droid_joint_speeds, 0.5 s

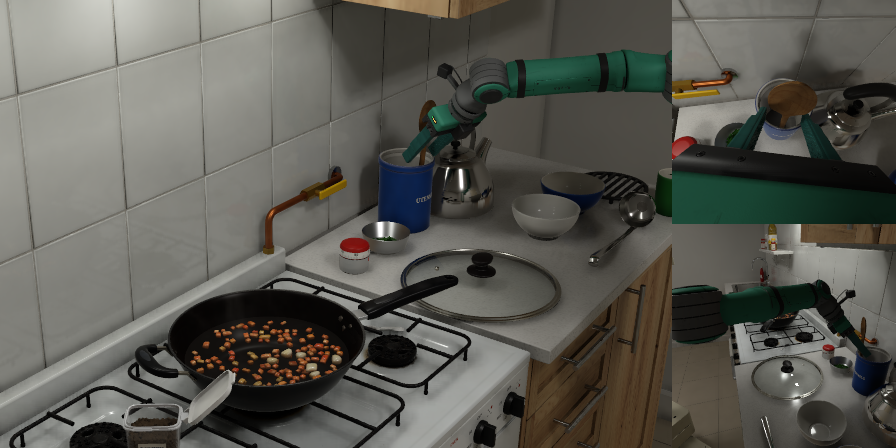R joints 18 103 -94 98 -115 60 -117, 751 360 187, 59 31 -74, 47 -88 0, 65. Camera -1392 945 983, 90 -17 -40, -17 -98 2

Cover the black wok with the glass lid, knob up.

[0.04, 0.04, 0.03, 0.09, 0.00, 0.03, 0.04, 0.31]
